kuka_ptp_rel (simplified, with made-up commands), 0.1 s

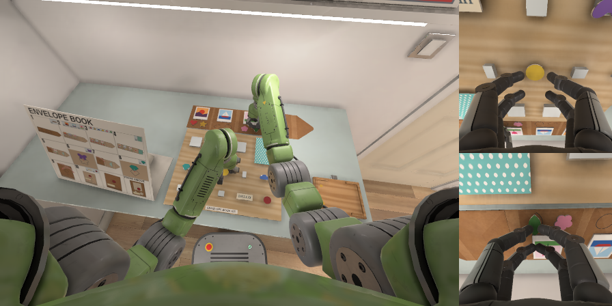R joints -9 19 34 58 134 124 62, 631 -127 35, 19 -3 -98, 13 99 0, 6, tips 18 -11 147, 18 12 146, -18 6 146, -18 -6 146. L joints -32 -27 58 88 122 138 59, 409 18 39, 21 -2 -98, 14 99 0, 36, tips 18 26 146, 18 -26 146, -18 -26 146, -18 26 146. Torso joints 678. Base. Head 0 60. Camera 100 0 688, 50 0 -87, 0 -100 0

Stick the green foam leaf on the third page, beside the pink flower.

R: PTP_REL {A1 -0.05, A2 0.14, A3 -0.21, A4 -0.08, A5 0.13, A6 -0.24, A7 0.19}
R: GRIP(0.0)
L: PTP_REL {A1 0.05, A2 -0.07, A3 -0.04, A4 0.09, A5 0.05, A6 -0.06, A7 -0.01}
L: GRIP(35.9)
